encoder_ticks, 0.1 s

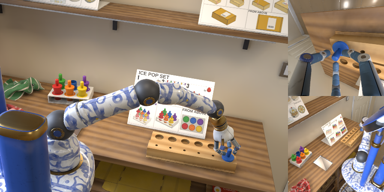R joints 73 59 19 60 -25 37 -110, 386 -648 102, 21 -41 -89, 53 81 -25, 36, tips 0 -26 146, 22 13 146, -23 13 146. Torso joints 582. Base. Camera -799 -469 957, 86 17 -48, 23 -97 8
2876,2721,2270,2725,1762,2467,801,36,0,-26,146,22,13,146,-23,13,146,582,0,0,2048

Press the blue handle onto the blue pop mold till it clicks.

2874,2732,2265,2728,1760,2452,805,29,0,-22,146,19,12,146,-21,11,146,582,0,0,2048
